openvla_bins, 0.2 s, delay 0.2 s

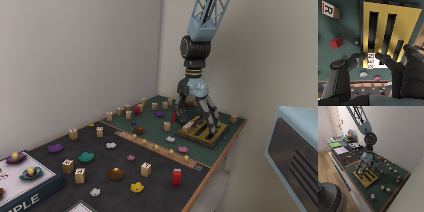R 125 59 815, 0 94 33, 85 18 -50, 23, tips 0 -25 175, 30 97 175, 0 21 177, -30 96 176. Base. Camera 394, 6 -93 -37

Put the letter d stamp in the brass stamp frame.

122 106 138 128 103 119 42 128 128 128 128 136 122 128 128 128 128 133 124 128 128 128
